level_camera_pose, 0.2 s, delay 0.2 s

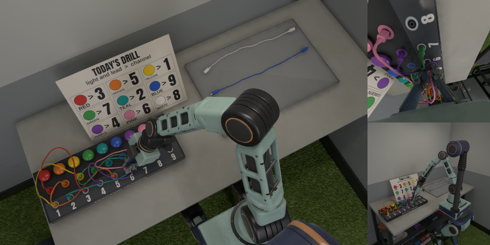R -205 1097 238, -46 86 -22, 43 1 -90, 11. Base. Camera 1178, -1 94 35, 100 1 0
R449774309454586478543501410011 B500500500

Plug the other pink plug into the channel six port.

R450774311454586478543501410000
